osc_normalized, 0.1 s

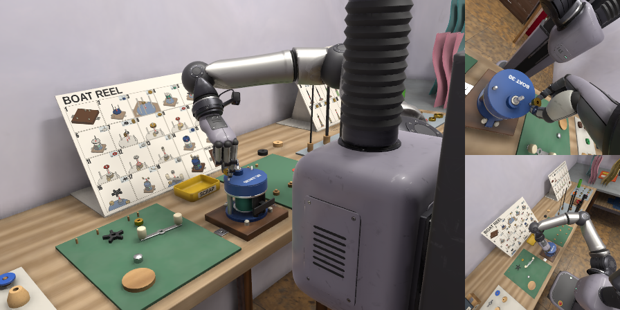R 398 -92 119, 0 0 -100, -94 33 0, 6, tips 12 26 104, 13 51 105, 5 37 52, -8 35 47. Base. Camera -158 409 429, 69 -64 -35, -69 -72 -5

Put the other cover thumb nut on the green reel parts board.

[0.000, 0.000, 0.010, 0.000, 0.000, 0.000, 1.00, 0.000, 0.000, 0.000, 0.000, 0.000, 0.000, 0.000, 0.000, 0.000, 0.000, 0.000, 0.000, 0.000, 0.000, 0.000]
